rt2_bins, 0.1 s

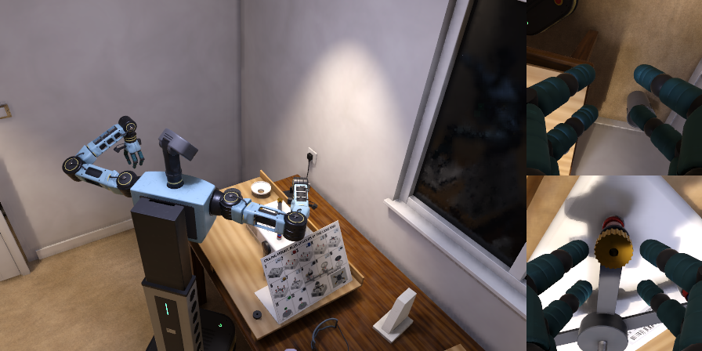R 339 -474 234, 0 0 -100, -100 8 0, 37, tips 18 -27 131, 19 27 131, -19 27 131, -19 -27 131. L 330 371 400, 0 0 -100, 49 87 0, 28, tips 19 22 131, 19 -22 131, -19 -21 131, -19 21 131. Base. Camera -1129 -682 1607, 77 20 -60, 27 -96 3

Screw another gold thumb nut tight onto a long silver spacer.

0 128 128 128 128 128 127 182 128 133 128 128 124 128 128 124 128 128 133 128 128 128 128 128 128 128 191 128 128 128 128 128 128 128 128 128 128 128 128 128 128 128
